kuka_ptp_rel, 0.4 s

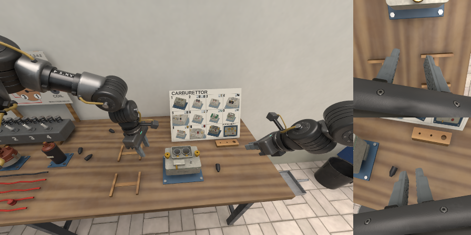R joints 110 56 -114 128 -48 -15 -59, 520 -249 1036, 46 34 -82, 59 -81 0, 14. L joints 115 32 -124 119 -53 9 -100, 476 191 1002, 3 -17 -98, -100 8 -5, 42. Torso joints 768. Base. Camera 135 10 1475, 77 9 -63, 12 -99 0

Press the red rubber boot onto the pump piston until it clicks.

R: PTP_REL {A1 -0.03, A2 -0.10, A3 -0.01, A4 -0.02, A5 0.00, A6 -0.06, A7 0.06}
L: PTP_REL {A1 0.87, A2 17.50, A3 0.00, A4 4.72, A5 -3.50, A6 -2.50, A7 3.86}
